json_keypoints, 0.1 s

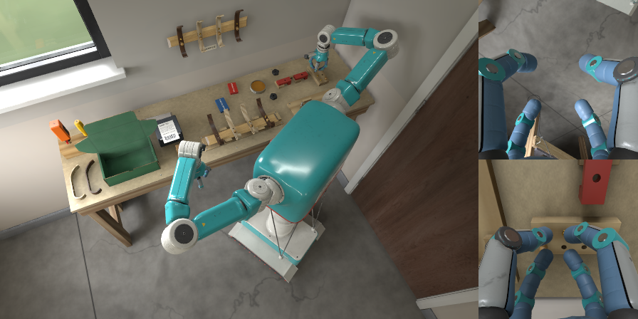R 278 -581 109, 0 0 -100, 29 -96 0, 20, tips 0 -16 123, 17 0 123, 0 17 123, -16 0 123. L 295 330 205, 0 0 -100, -42 -91 0, 56, tips 0 34 123, 35 0 123, 0 -35 123, -34 0 123. Base. Camera -170 663 1363, 29 -38 -88, -78 -62 1
{"right": {"points": [278.0, -581.1, 229.0, 272.3, -561.5, 109.1, 283.9, -599.7, 108.9], "thumb": [0.0, -16.5, 123.0], "index": [16.7, 0.0, 123.2], "middle": [0.0, 16.8, 123.2], "ring": [-16.5, 0.0, 123.4]}, "left": {"points": [295.2, 329.6, 325.4, 278.8, 295.4, 205.4, 310.8, 364.1, 205.3], "thumb": [0.0, 34.4, 123.0], "index": [34.5, 0.0, 122.7], "middle": [0.0, -34.8, 123.3], "ring": [-34.3, 0.0, 122.7]}, "base": [0.0, 0.0, 0.000]}

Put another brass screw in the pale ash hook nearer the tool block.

{"right": {"points": [272.7, -609.1, 210.8, 266.8, -590.2, 90.8, 278.5, -628.2, 90.9], "thumb": [0.0, -17.0, 123.8], "index": [15.9, 0.0, 123.8], "middle": [0.0, 16.1, 123.8], "ring": [-15.8, 0.0, 123.5]}, "left": {"points": [295.7, 329.7, 325.1, 279.3, 295.6, 205.1, 311.2, 364.2, 205.1], "thumb": [0.0, 34.5, 123.0], "index": [35.2, 0.0, 122.4], "middle": [0.0, -34.7, 123.4], "ring": [-34.0, 0.0, 122.7]}, "base": [-0.2, 0.0, 0.000]}
